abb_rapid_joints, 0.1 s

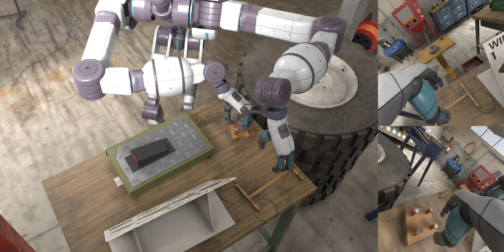R joints 123 -2 -90 109 55 -67 47, 499 381 84, 17 0 -99, 37 93 6, 29, tips 22 24 153, 22 92 155, 9 54 93. L joints 151 73 -106 104 74 -90 71, 706 506 205, -13 -12 -98, -72 -67 17, 68, tips 22 -13 153, 33 -102 155, 9 -102 154. Torso joints 347. Base. Camera 1430 372 1255, -60 -12 -79, -19 98 0
T_ROB_R: MoveAbsJ [122.7,-2.0,-89.8,109.1,54.5,-67.0,47.2], vmax, fine, tool0;
T_ROB_R: g_MoveTo 28.9;
T_ROB_R: Set_thumb [21.5,24.1,153.3];
T_ROB_R: Set_index [21.7,92.3,154.8];
T_ROB_R: Set_middle [8.7,54.5,92.7];
T_ROB_L: MoveAbsJ [150.5,73.3,-105.5,104.0,74.3,-90.4,71.4], vmax, fine, tool0;
T_ROB_L: g_MoveTo 68.5;
T_ROB_L: Set_thumb [21.5,-13.2,153.0];
T_ROB_L: Set_index [33.4,-102.2,154.6];
T_ROB_L: Set_middle [9.3,-101.9,154.1];
Set_torso [346.7];
Set_base [0.0,0.0,0.0];

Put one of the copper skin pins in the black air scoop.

T_ROB_R: g_MoveTo 17.3;
T_ROB_R: Set_thumb [21.5,32.0,153.3];
T_ROB_R: Set_index [22.7,84.9,154.8];
T_ROB_R: Set_middle [8.7,54.4,92.0];
T_ROB_L: g_MoveTo 68.7;
T_ROB_L: Set_thumb [21.8,-13.3,153.0];
T_ROB_L: Set_index [33.4,-102.0,154.6];
T_ROB_L: Set_middle [9.3,-101.6,154.0];
